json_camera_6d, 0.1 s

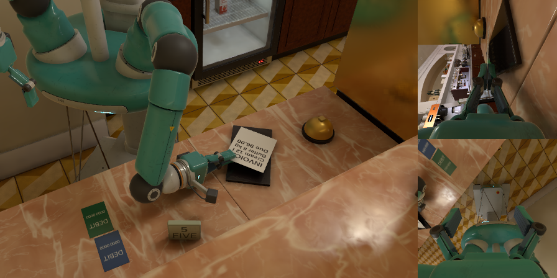R -400 -80 813, -2 71 71, -97 -19 16, 96. L 49 45 1013, 80 -26 54, -17 76 62, 0. Camera 785, 2 -71 -71
{"right": {"position": [-0.400, -0.080, 0.813], "rotation": [-0.250, 0.682, -0.688, -0.968, -0.193, 0.161], "gripper": 0.096}, "left": {"position": [0.049, 0.045, 1.013], "rotation": [0.576, 0.589, -0.567, -0.172, 0.765, 0.621], "gripper": 0.000}}

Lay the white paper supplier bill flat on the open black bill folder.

{"right": {"position": [-0.400, -0.080, 0.813], "rotation": [-0.250, 0.681, -0.688, -0.968, -0.193, 0.161], "gripper": 0.096}, "left": {"position": [0.049, 0.045, 1.014], "rotation": [0.576, 0.590, -0.566, -0.172, 0.765, 0.621], "gripper": 0.016}}
